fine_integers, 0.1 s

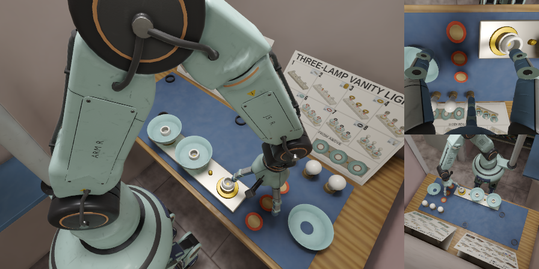R 316 -228 133, 0 1 -100, 50 86 1, 142, tips 0 -82 146, 71 41 146, -71 41 147. Base. Camera 41 -279 743, 39 42 -82, 69 -72 -4
31561,-22791,13314,-8162,-30265,-158,14210,0,-8181,14644,7079,4109,14622,-7102,4053,14705,0,0,0

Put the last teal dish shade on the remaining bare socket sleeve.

32462,-27963,12605,-8175,-30292,-22,14210,0,-8216,14713,7080,4117,14668,-7145,4095,14738,-9,-4,0
